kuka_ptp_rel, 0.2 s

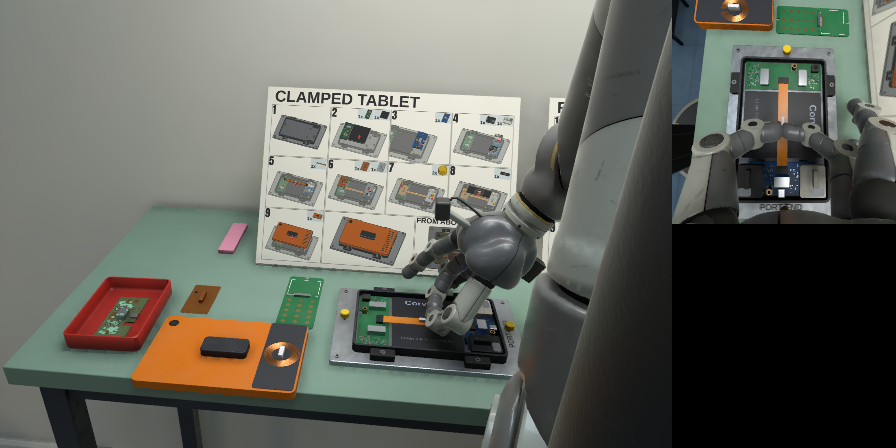R joints 45 16 5 129 25 59 -59, 433 -132 30, 26 47 -84, 88 -47 0, 0, tips 0 -13 158, 30 92 177, 0 6 159, -30 105 172. Torso joints 666. Base. Camera -76 219 476, 82 -33 -46, -37 -93 2

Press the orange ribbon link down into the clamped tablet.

PTP_REL {A1 -0.07, A2 -0.90, A3 -0.16, A4 -0.40, A5 -0.97, A6 1.31, A7 0.53}
GRIP(0.5)
SET_thumb({thumb_x 0.0, thumb_y -1.5, thumb_z 0.5})
SET_index({index_x 0.0, index_y 12.6, index_z -5.5})
SET_middle({middle_x 0.0, middle_y 1.6, middle_z 0.6})
SET_ring({ring_x 0.0, ring_y 4.3, ring_z -2.7})
